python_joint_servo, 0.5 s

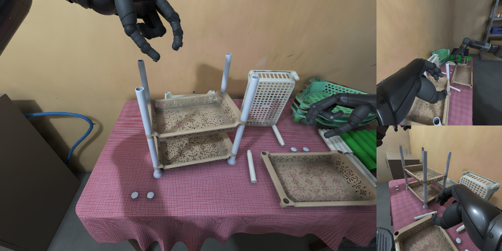R joints 81 71 -56 75 138 -80 -31, 503 -359 215, -20 58 -79, 73 63 28, 34, tips 15 23 124, 24 71 125, 6 71 125, -10 40 66, -21 39 59. L joints 110 34 -57 81 120 -75 14, 498 42 420, -29 -50 -81, -61 75 -24, 35, tips 15 -22 124, 24 -71 125, 6 -72 125, -10 -40 66, -21 -39 60. Torso joints 176. Base. Head 0 31. Camera 172 -2 514, 75 0 -66, 0 -100 0
right.servo_j([1.412, 1.244, -0.980, 1.311, 2.403, -1.393, -0.540])
right.gripper.move(0.034)
right.move_thumb(0.015, 0.023, 0.124)
right.move_index(0.024, 0.071, 0.125)
right.move_middle(0.006, 0.071, 0.125)
right.move_ring(-0.010, 0.040, 0.066)
right.move_little(-0.021, 0.039, 0.059)
left.servo_j([1.912, 0.597, -0.991, 1.416, 2.095, -1.308, 0.237])
left.gripper.move(0.035)
left.move_thumb(0.015, -0.022, 0.124)
left.move_index(0.024, -0.071, 0.125)
left.move_middle(0.006, -0.072, 0.125)
left.move_ring(-0.010, -0.040, 0.066)
left.move_little(-0.021, -0.039, 0.060)
torso.move(0.176)
base.move(0.000, 0.000, 0.000)
head.move(0.001, 0.549)

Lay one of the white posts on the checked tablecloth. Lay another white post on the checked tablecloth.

right.servo_j([1.459, 1.190, -1.050, 1.540, 2.416, -0.988, 0.169])
right.move_thumb(0.015, 0.022, 0.124)
right.move_middle(0.006, 0.072, 0.125)
right.move_ring(-0.010, 0.040, 0.067)
right.move_little(-0.022, 0.039, 0.060)
left.servo_j([1.555, 0.981, -0.950, 1.618, 2.261, -1.076, 0.431])
left.move_thumb(0.015, -0.023, 0.125)
left.move_index(0.024, -0.072, 0.125)
